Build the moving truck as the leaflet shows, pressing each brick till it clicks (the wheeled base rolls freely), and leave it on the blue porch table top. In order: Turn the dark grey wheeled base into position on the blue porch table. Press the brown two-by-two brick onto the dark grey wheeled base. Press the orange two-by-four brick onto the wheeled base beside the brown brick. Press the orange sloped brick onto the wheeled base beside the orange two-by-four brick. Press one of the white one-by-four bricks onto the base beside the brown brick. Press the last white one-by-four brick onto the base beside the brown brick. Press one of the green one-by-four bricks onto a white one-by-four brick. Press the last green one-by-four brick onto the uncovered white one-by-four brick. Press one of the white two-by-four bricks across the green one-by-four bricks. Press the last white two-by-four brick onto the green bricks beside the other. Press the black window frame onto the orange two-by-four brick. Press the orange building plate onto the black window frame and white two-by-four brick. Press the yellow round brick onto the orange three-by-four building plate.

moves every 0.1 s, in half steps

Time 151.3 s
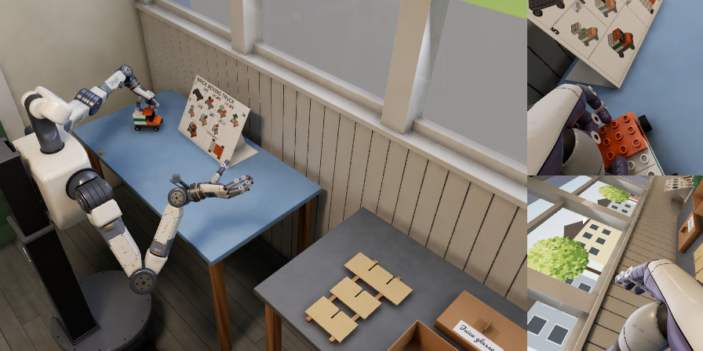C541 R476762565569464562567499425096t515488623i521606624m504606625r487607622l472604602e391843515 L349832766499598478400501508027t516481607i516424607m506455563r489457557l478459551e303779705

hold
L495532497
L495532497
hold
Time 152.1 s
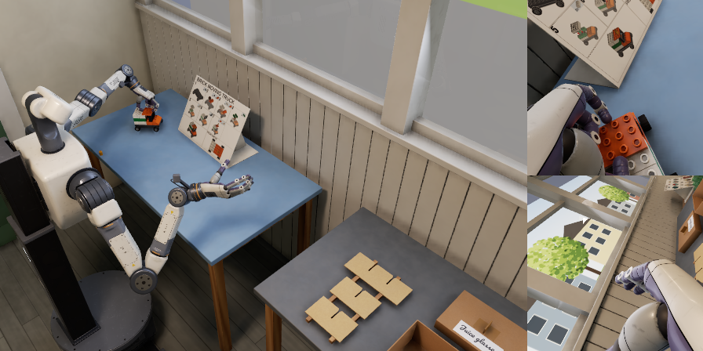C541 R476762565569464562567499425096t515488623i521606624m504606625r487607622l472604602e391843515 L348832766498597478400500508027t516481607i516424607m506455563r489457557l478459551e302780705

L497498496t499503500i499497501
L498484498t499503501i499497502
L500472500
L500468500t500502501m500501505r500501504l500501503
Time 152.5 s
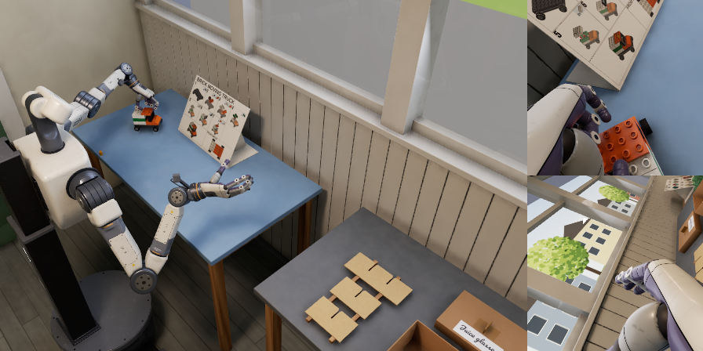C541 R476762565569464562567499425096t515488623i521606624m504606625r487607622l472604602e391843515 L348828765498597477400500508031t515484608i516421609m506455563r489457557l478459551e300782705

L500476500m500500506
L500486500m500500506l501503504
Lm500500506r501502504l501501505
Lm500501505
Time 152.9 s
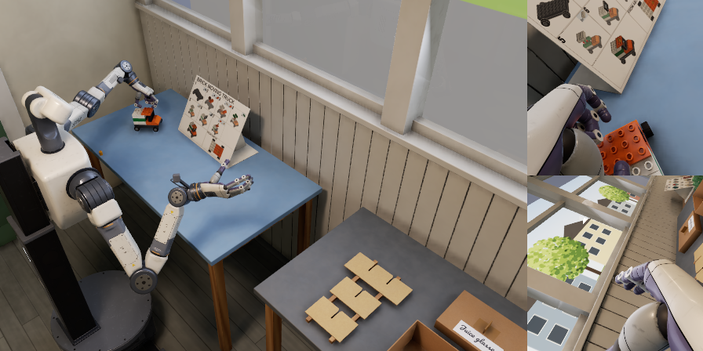C541 R476762565569464562567499425096t515488623i521606624m504606625r487607622l472604602e391843515 L348826765498597477400500508032t515485608i516421609m506456571r490460562l479461557e300782706

Lr500502503
Lm500500502r500500502l500500502
Lt501501501i500499502
Lt501504508i499493509
Lt503513514i499484514r500500501
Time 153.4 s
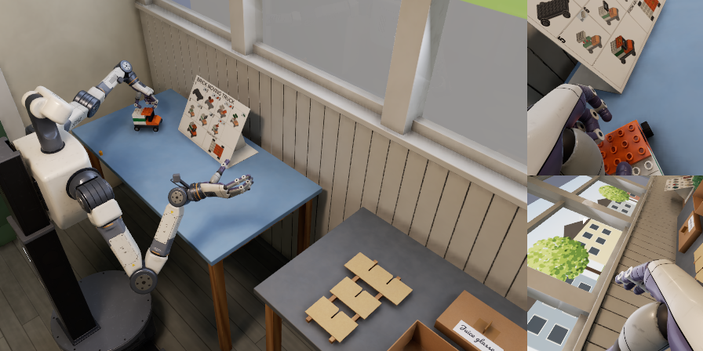C541 R476762565569464562567499425096t515488623i521606624m504606625r487607622l472604602e391843515 L348826765498597477400500508037t516488613i515416616m506456574r490460565l479461560e300782706

Lt500521514i500480512
Lt498520508i501485506
Lt498512501
Lt499506498i501496499
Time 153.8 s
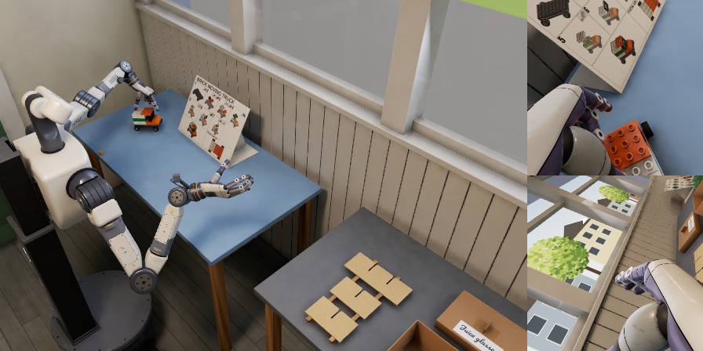C541 R476762565569464562567499425096t515488623i521606624m504606625r487607622l472604602e391843515 L348826765498597477400500508069t515510624i515397625m506456574r490460566l479461560e300782706

Lt500503499i500498499
hold
hold
hold
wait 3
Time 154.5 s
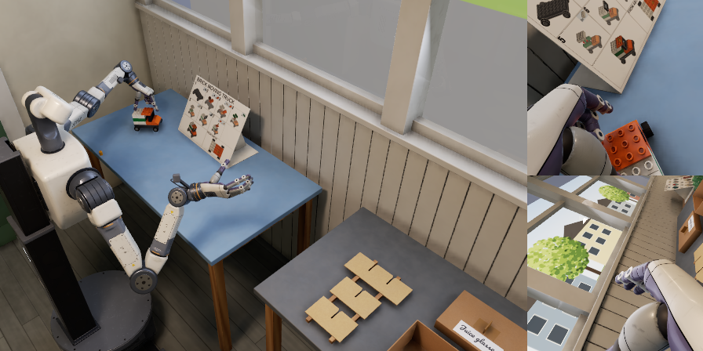C541 R476762565569464562567499425096t515488623i521606624m504606625r487607622l472604602e391843515 L348826765498597477400500508070t515512623i515399625m506456574r490460566l479461560e300782706

L490496492496494499500t500484501i500510500
L478492480494488499500t500483501i500511500
L457492465490480500500t500485501i500510500
L444494451486474499500t500487500i500510499
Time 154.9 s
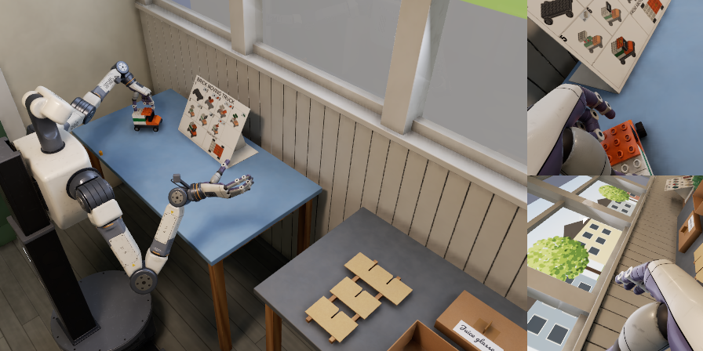C541 R476762565569464562567499425096t515488623i521606624m504606625r487607622l472604602e391843515 L345825762500597474400500501048t515496624i515410625m506456574r490460566l479461560e290792705

L434498439484468499500t500486500i500512500
L428502432481466497500t500487500i500512500
L426508430481464495500t500499500i500502500
L424512429481462495500t500496500i500505500m500500499r500499499l500500499
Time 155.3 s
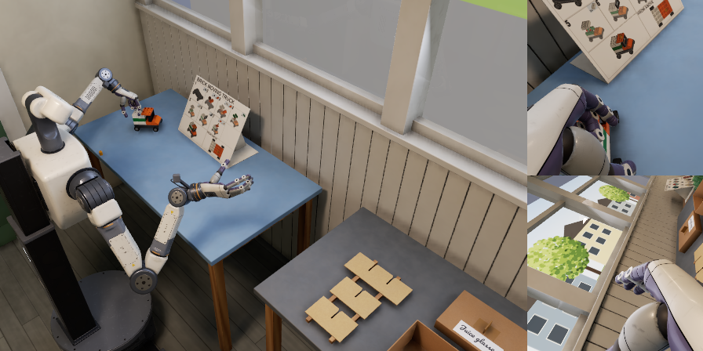C541 R476762565569464562567499425096t515488623i521606624m504606625r487607622l472604602e391843515 L331825749508593464402501479029t515483624i515422625m506456574r490460566l479461560e267808697

L424516429481464495500t500498500i500505500m500500501r500500501l501500500
L423518427480464493500i500505500m500500501
L421524425480464491500m500500501r500500501
L419530423482464491500t500494499i500506499m500500498r500499499l500500499
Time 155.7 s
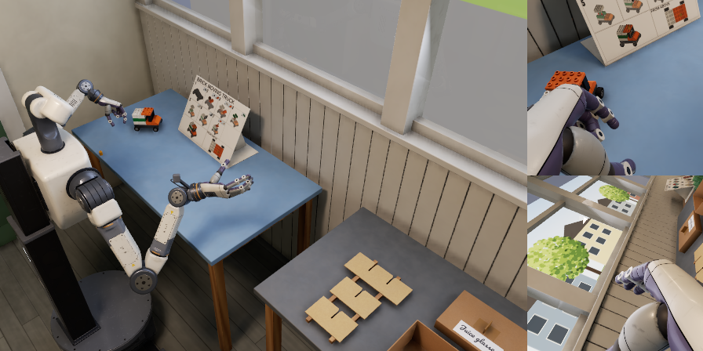C541 R476762565569464562567499425096t515488623i521606624m504606625r487607622l472604602e391843514 L317828735522588457411501455025t515481624i515426625m506456575r490460566l479461560e246818682

L416536422484466491500t500499500i500502500m500500499r499500500l499500500
L417538424484468491500t500495499i500506499m500500498r500500499l500500499
L424542429486472492500t500501500i500498500m500500501r500500501l500500501
L433542437489478494500
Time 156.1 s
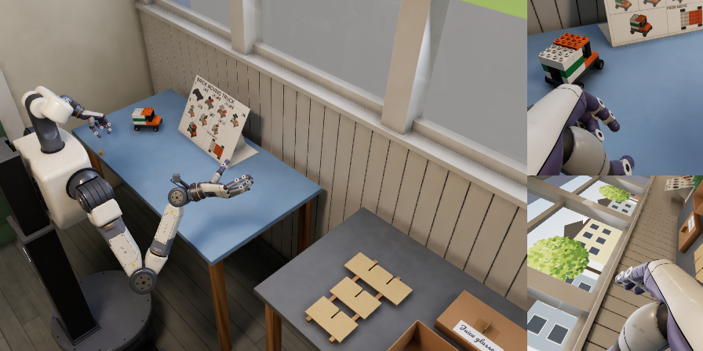C541 R476762565569464562567499425096t515488623i521606624m504606625r487607622l472604602e391843515 L302834720537582456423501436019t515477624i515430625m506457573r490460566l479461559e235829659

L451538452493488497500
L468528467
L483516483
L495508493500500500500
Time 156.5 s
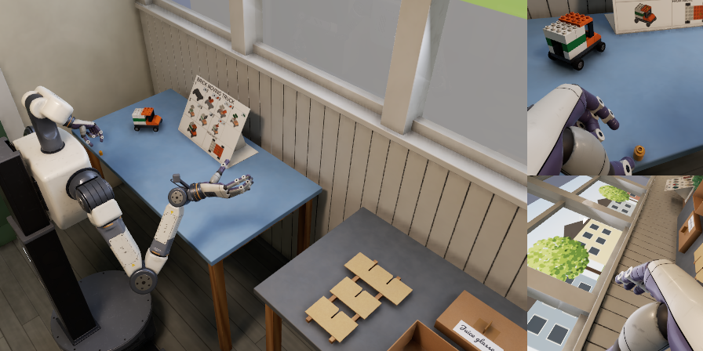C541 R476762565569464562567499425096t515488623i521606624m504606625r487607622l472604602e391843515 L294840713541580456427500432022t515479624i515427625m506456574r490460566l479461560e233833647

hold
hold
hold
L508514490500502500500t500496500i500503500
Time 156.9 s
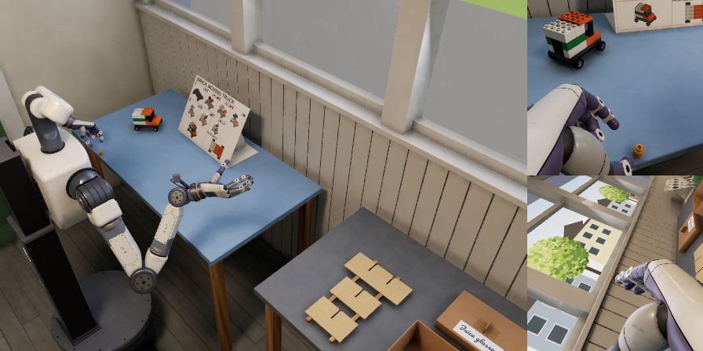C541 R476762565569464562567499425096t515488623i521606624m504606625r487607622l472604602e391843515 L294840713541580456427500432022t515479624i515427625m506456574r490460566l479461560e233833647

L519528480
L525540471i500503500
L524540473t500497500i500503500
L515532481t500497500
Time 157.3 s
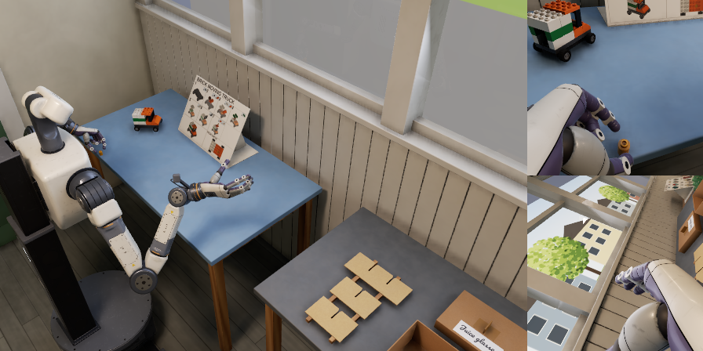C541 R476762565569464562567499425096t515488623i521606624m504606625r487607622l472604602e391843515 L299847708541580456426500432016t515474624i516431625m506456574r490460566l479461560e234836642

L507520493i499503500
L502510500t499497500i499503500
Lt500497500i500503500
Li500504500
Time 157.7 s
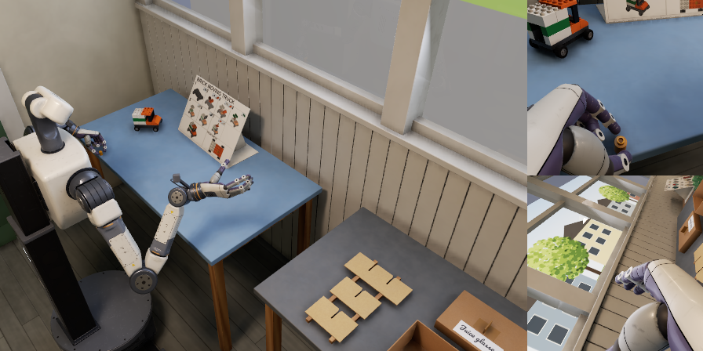C541 R476762565569464562567499425096t515488623i521606624m504606625r487607622l472604602e391843515 L299849708541580456427500432011t515471624i515434625m506457574r490460566l479461560e235837640

Lt500497500i500504500
Lt500497500i500504500
Li501504500
Lt500497500i501504500
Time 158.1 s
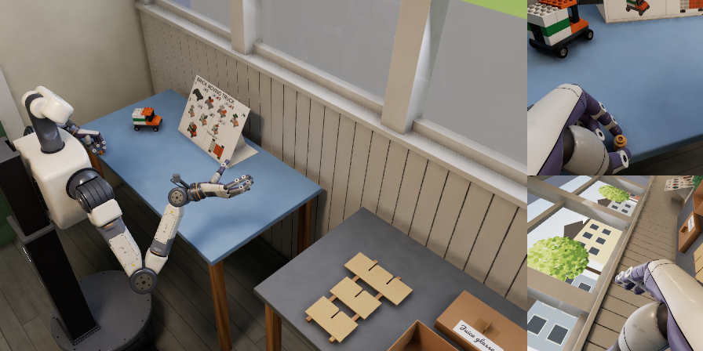C541 R476762565569464562567499425096t515488623i521606624m504606625r487607622l472604602e391843515 L299849708541580456427500432006t515468624i516439625m506457574r490460566l479461560e235837641

Lt500497500i501504500
Lt500501500i500501500
Lt500496499i500504499m500500499r500500498l500500499
Lt501493498i501508497m500500497r500500497l501500497
hold
